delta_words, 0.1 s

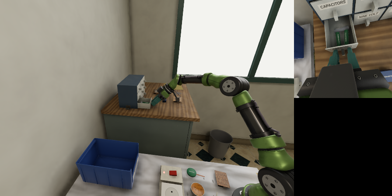R 45 372 740, -66 75 11, 16 0 99, 26. Camera 405, 0 42 91, 100 0 0

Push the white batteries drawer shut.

R left 26 away 4 tipaway 0 close 1
